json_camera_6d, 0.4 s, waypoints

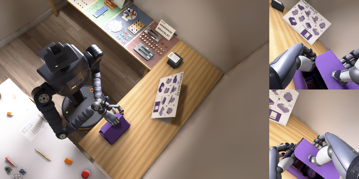R -157 242 1505, 18 43 88, 82 43 -38, 37, tips 16 24 123, 21 76 125, 4 75 125, -12 73 122, -27 73 109. L -120 228 1584, 48 88 3, -84 47 -26, 3, tips 18 -42 123, 21 -61 127, 4 -59 125, -12 -62 121, -23 -57 109. Base. Camera 1683, 10 -35 -93
{"right": {"position": [-0.157, 0.242, 1.505], "rotation": [0.545, -0.792, 0.277, 0.818, 0.429, -0.382], "gripper": 0.037, "thumb": [0.016, 0.024, 0.123], "index": [0.021, 0.076, 0.125], "middle": [0.004, 0.075, 0.125], "ring": [-0.012, 0.073, 0.122], "little": [-0.027, 0.073, 0.109]}, "left": {"position": [-0.120, 0.228, 1.584], "rotation": [0.243, -0.106, -0.964, -0.842, 0.472, -0.263], "gripper": 0.003, "thumb": [0.018, -0.042, 0.123], "index": [0.021, -0.061, 0.127], "middle": [0.004, -0.059, 0.125], "ring": [-0.012, -0.062, 0.121], "little": [-0.023, -0.057, 0.109]}, "base": [0.000, 0.000, 0.000]}

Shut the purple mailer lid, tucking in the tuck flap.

{"right": {"position": [-0.157, 0.242, 1.505], "rotation": [0.544, -0.792, 0.276, 0.819, 0.430, -0.381], "gripper": 0.039, "thumb": [0.015, 0.021, 0.124], "index": [0.021, 0.075, 0.125], "middle": [0.004, 0.075, 0.125], "ring": [-0.012, 0.072, 0.122], "little": [-0.027, 0.073, 0.109]}, "left": {"position": [-0.117, 0.225, 1.585], "rotation": [0.243, -0.107, -0.964, -0.841, 0.471, -0.265], "gripper": 0.017, "thumb": [0.016, -0.031, 0.124], "index": [0.021, -0.066, 0.126], "middle": [0.004, -0.065, 0.125], "ring": [-0.012, -0.067, 0.121], "little": [-0.027, -0.069, 0.108]}, "base": [0.000, 0.000, 0.000]}
